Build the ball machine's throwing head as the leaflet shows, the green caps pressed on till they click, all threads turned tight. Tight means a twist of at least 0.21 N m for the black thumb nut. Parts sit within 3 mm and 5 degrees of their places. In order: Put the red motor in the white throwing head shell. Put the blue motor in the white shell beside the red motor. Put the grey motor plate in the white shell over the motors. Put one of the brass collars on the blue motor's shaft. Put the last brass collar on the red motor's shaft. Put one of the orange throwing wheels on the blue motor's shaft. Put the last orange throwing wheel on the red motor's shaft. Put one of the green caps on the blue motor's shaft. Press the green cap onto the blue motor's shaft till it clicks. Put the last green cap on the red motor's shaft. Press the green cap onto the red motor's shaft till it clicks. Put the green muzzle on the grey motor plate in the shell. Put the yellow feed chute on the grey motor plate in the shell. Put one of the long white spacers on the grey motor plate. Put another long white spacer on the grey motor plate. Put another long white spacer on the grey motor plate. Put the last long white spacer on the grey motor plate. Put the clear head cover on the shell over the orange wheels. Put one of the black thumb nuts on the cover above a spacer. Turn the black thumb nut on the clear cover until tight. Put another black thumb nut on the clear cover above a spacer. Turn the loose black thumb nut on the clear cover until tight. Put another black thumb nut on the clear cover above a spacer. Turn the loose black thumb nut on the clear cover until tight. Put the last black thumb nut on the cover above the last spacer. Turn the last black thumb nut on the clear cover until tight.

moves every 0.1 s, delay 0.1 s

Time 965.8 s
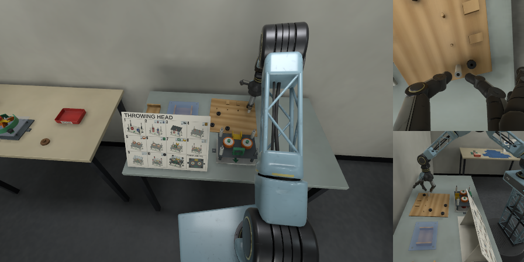C552 R594699466500600500544500590029t500473676i530624657m500525678r470625657e564560377

R499515500
R499508500
hold
hold
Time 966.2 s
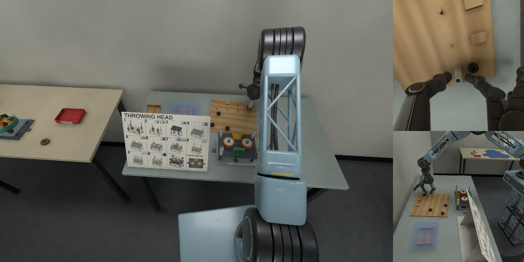C552 R594704466500600500544500590029t500473676i530624657m500525678r470625657e564563379

hold
Rt500503500m500496500
Rt500505500m500494500
hold
Rt500505500m500494500
Rt500505500m500494500
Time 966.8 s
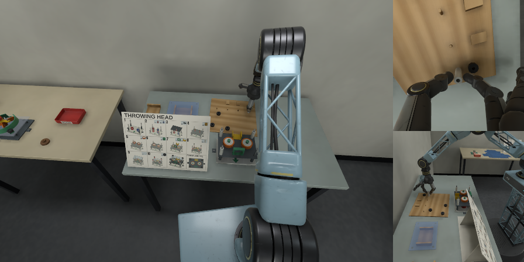C552 R594704466500600500544500590020t500477676i530624657m500520678r470625657e564563379

Rt500505500m500494500
Rt500505500m500494500
R500499500t500502499i500500501m500495498r500499501
R500493500t500504498i500496504m500491496r500495504
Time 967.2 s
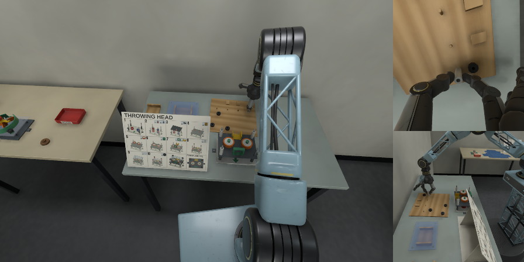C552 R594704466500600500544500590013t500480676i530624657m500517679r470625657e564563379

R500486498t500507497i500493506m500487494r500493506
R500476493500501500500i500493506m500488495r500493506
R498470485t500509497i500492506m500488495r500492506
R496467471500501500500i500492506r500492506
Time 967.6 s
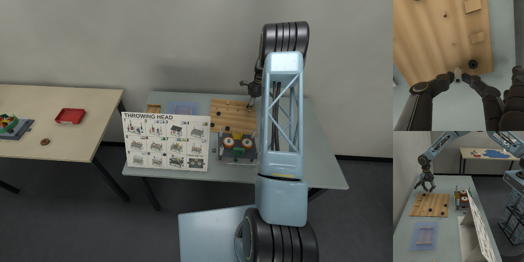C552 R594697464500600500545500589012t500480676i530618662m500515678r470618662e564559377

R494468459500502500500i500492506r500492506
R494468452500503500500i500492505r500492505
R494469451t500508497i500492505r500492505
R494470450499502499500i500492505r500492505
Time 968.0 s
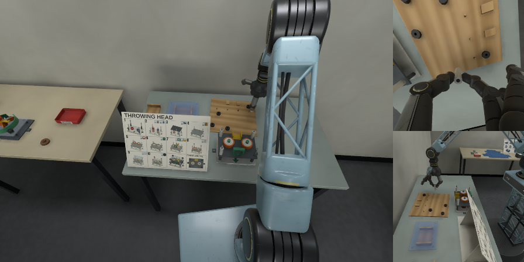C552 R591683447500600501548499588012t500481676i530609669m500515678r470609669e561541365

R493471450499503499500i500492505r500492505
R492473449499503500500
R493476447499503500500
R494482445499503500500
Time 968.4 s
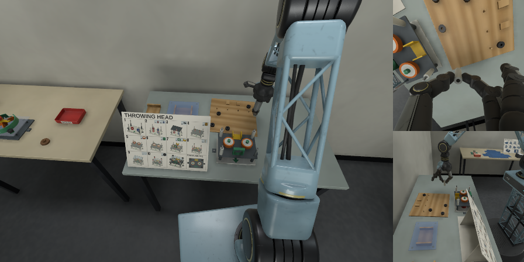C552 R588671425501600502551498586012t500481676i530600674m500516678r470600674e558524348

R492487444499503500500
R492492443499502500500
R493496442499503500500
R493499442499503500500
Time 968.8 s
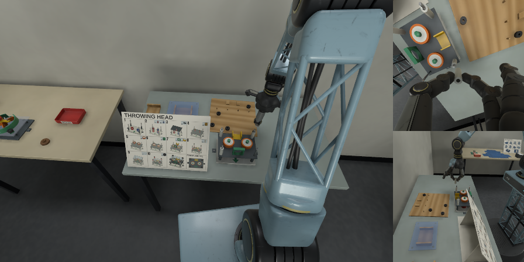C552 R584666399501600502555497584012t500481676i530600675m500516678r470600675e555510327

R493500444500503500500
R493501452
R494503461499502500500
R496506474
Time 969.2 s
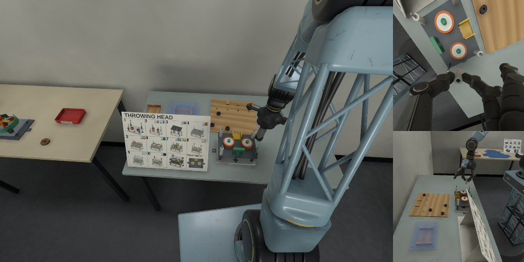C552 R581667380501600503557497582012t500481676i530600675m500516678r470599675e554505316

R498508484499501500500
R500507492
R500505497
hold
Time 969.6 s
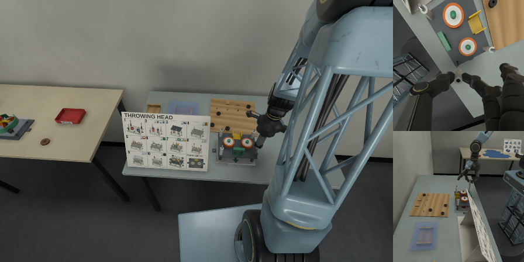C552 R580669374502600502558497581012t500481676i530600675m500516678r470599675e554504313

hold
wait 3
R500501500
R500502500
R500502500
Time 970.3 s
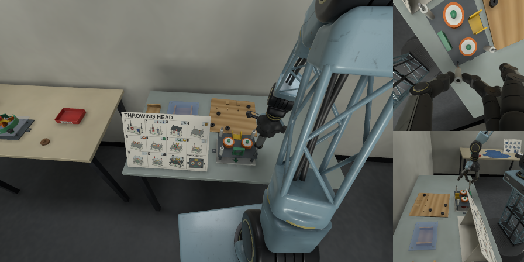C552 R580670374502600502558497581012t500481676i530600675m500516678r470599675e554504314

R500502500
R500503500
R500504500
R500504500
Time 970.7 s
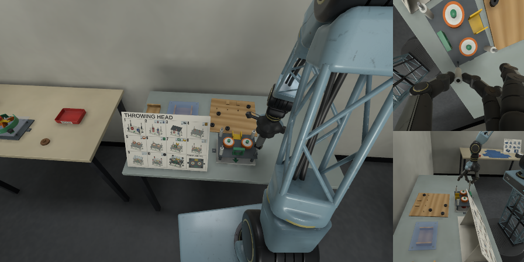C552 R580671374502600502558497581012t500481676i530600675m500516678r470599675e555504315

R500503500
hold
hold
hold
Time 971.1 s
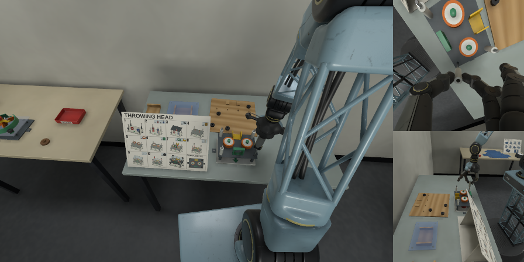C552 R580672374502600502558497581012t500481676i530600675m500516678r470599675e555505316

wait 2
R500505500
R500510500
R500517500
R500522500
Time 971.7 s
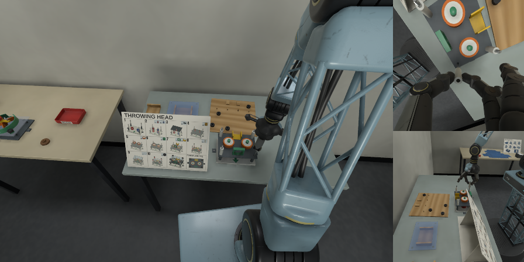C552 R580676374502600502558497581012t500481676i530600675m500516678r470599675e555507320

R500525499
R500524500
R500520500
R501514500
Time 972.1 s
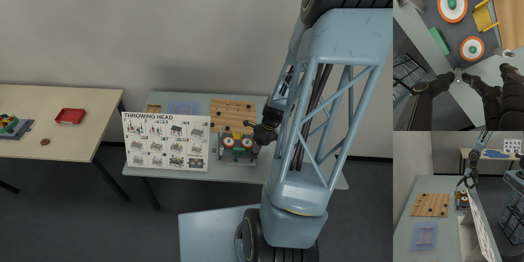C552 R580685374502600502558498581012t500481676i530600675m500516678r470599675e557510328

R500509500
R500505500
hold
hold
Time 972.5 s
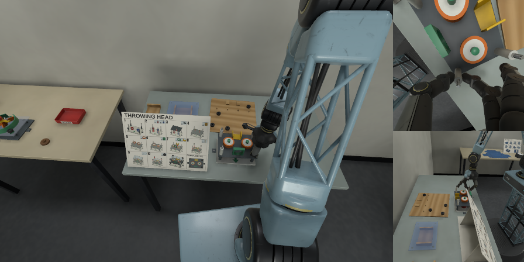C552 R580689374502600502558497581011t500481676i530600675m500516678r470599675e559513332

Rt500506498m500491497
Rt500502499m500497499
Rt500499500m500501500
hold
Rt500499500
Rt500499500m500501500
Rt500497500m500503500
Rt500492500i500508495m500508500r500508495
Ri500514491r500514491
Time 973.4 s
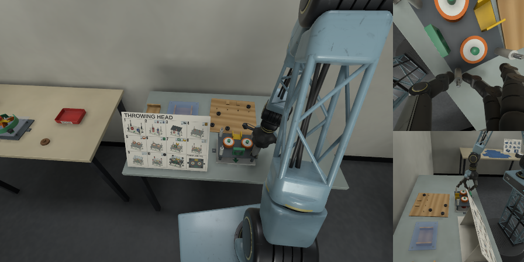C552 R580689374502600502558497581016t500479676i530600675m500518679r470599675e559513332

Rt500496500i500515490r500519487
Ri500515489r500515489
Ri500513490r500512490
Rr500508494
